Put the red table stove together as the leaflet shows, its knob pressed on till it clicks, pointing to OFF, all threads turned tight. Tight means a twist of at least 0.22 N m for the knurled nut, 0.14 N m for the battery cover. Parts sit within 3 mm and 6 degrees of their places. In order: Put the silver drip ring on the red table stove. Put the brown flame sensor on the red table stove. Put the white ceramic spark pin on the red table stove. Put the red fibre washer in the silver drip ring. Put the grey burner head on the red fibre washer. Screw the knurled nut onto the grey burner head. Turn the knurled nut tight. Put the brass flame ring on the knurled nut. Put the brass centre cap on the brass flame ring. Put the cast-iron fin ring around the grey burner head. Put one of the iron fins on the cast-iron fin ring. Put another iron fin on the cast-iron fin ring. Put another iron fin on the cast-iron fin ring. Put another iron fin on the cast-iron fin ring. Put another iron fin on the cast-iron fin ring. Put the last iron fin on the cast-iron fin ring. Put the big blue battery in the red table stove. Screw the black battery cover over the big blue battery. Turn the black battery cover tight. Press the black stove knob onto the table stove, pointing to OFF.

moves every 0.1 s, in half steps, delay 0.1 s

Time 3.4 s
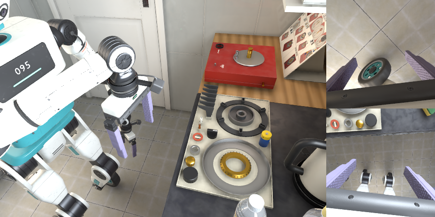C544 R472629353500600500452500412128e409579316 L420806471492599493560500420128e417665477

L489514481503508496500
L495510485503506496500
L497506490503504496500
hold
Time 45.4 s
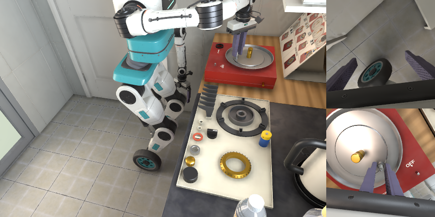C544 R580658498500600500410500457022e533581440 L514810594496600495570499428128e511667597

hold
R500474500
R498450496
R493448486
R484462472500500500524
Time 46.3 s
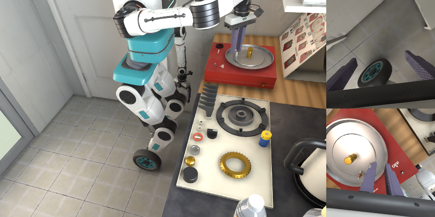C544 R573648487500600500409500458022e527576428 L514810594496600495570499428128e511667597

R449514409498502501500
R450514411498502501500e436502427
R449514409498504501500e430504434
R449514409e426510436
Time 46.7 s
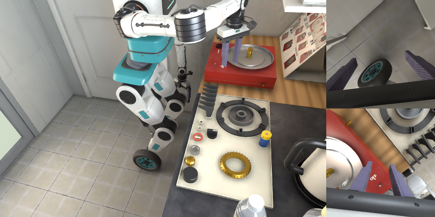C544 R562651466501600499409501460046e513577410 L515810594496600495570499428128e511667597

R449516409499502503500e423514442
R449514409e419514448
R449514409498504501500
R449514409
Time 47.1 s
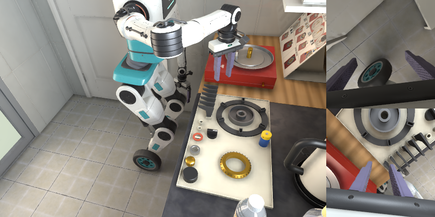C544 R550654443501600499408501462046e490581393 L514810594496600495569499428128e511667597

R449514409498502501500
R451514408498502501500
R450516411498502501500
R450518411498504501500
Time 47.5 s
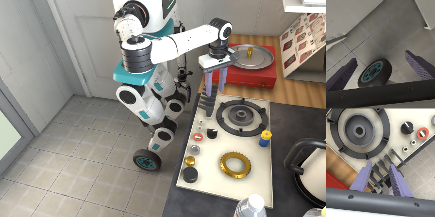C544 R538657423502600499407501464046e469586387 L514810594496600495570499428128e511667597

R450522411
R451528413496502502500
R454536415496502502500
R457542421498502501500
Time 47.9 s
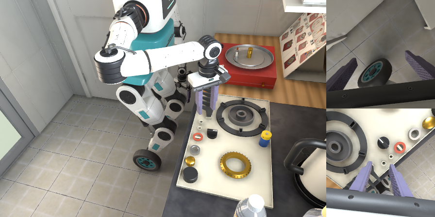C544 R529662406501600498406500465046e456590387 L514810594496600495570499428128e511667597

R466540439
R477532458497502499500
R490518478
hold
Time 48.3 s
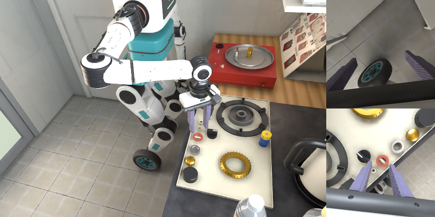C544 R521670392501600497406500466046e446593388 L514810594496600495570499428128e511667597

hold
hold
R500520500
R500540500
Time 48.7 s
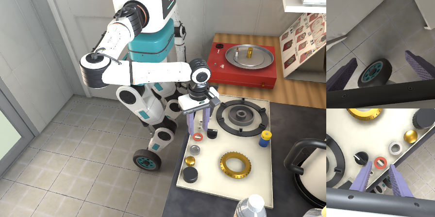C544 R521671391501600496406500467046e446593388 L514810594496600495570499428128e511667597

R500540500
R501530502
R501518502
R500506500
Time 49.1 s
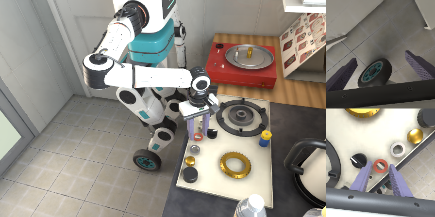C544 R521679391501600496406500467046e447594388 L514810594496600495570499428128e511667597

hold
R500500500500500500460
R500500500500500500460
R500500500500500500460
hold
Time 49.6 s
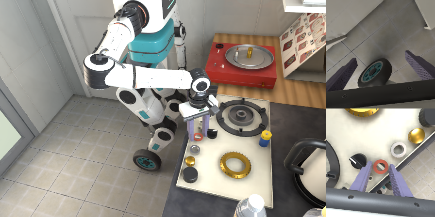C544 R521680391501600496406500467040e447594388 L514810594496600495570499428128e511667597

R500500500500500500490
R500500500500500500490
R500500500500500500490
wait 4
R500476500
R504452505
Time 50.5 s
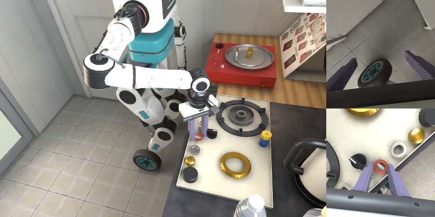C544 R521678391501600496406500467037e447594388 L514810594496600495570499428128e511667597

R516440523500496500500
R530440543501490502500
R542446560501484502500e550478493
R551456573500480500500e564472495
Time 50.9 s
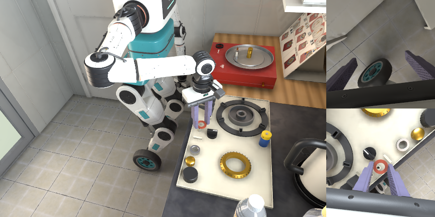C544 R527665400501600497408500460037e453591387 L515810594496600495570499428128e511667597

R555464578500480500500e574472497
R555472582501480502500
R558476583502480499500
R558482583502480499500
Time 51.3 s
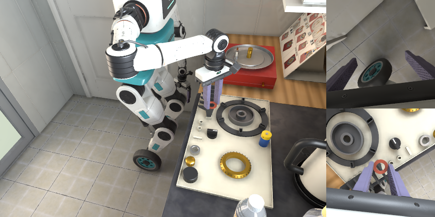C544 R539658418501600496416499446037e471585388 L514810594496600495570499428128e510667597

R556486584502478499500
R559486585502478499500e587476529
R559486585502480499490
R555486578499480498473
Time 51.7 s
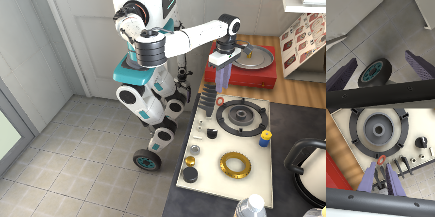C544 R552655437502600497426499433027e491581394 L514810594496600495570499428128e511667597

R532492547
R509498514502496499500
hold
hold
